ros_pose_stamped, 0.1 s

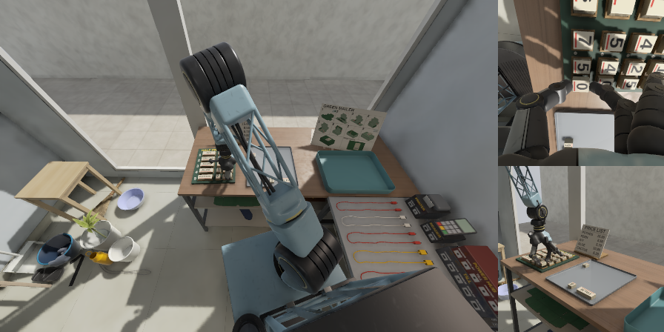R 640 123 58, 3 -1 -100, 97 -26 3, 29, tips 0 -27 176, 30 118 163, 0 25 178, -30 118 163. Camera 13 182 908, 60 -18 -78, -29 -96 0
pose: {position: {x: 0.6398, y: 0.1227, z: 0.0578}, orientation: {x: 0.793, y: 0.609, z: 0.009, w: 0.015}}
gripper: {position: 0.0291}
thumb: {thumb_x: 0.0000, thumb_y: -0.0275, thumb_z: 0.1758}
index: {index_x: 0.0303, index_y: 0.1178, index_z: 0.1630}
middle: {middle_x: 0.0000, middle_y: 0.0249, middle_z: 0.1778}
ring: {ring_x: -0.0303, ring_y: 0.1178, ring_z: 0.1631}

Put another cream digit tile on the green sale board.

pose: {position: {x: 0.6396, y: 0.1213, z: 0.0556}, orientation: {x: 0.794, y: 0.608, z: 0.013, w: 0.013}}
gripper: {position: 0.0145}
thumb: {thumb_x: 0.0000, thumb_y: -0.0256, thumb_z: 0.1754}
index: {index_x: 0.0303, index_y: 0.1184, index_z: 0.1624}
middle: {middle_x: 0.0000, middle_y: 0.0223, middle_z: 0.1770}
ring: {ring_x: -0.0303, ring_y: 0.1196, ring_z: 0.1615}
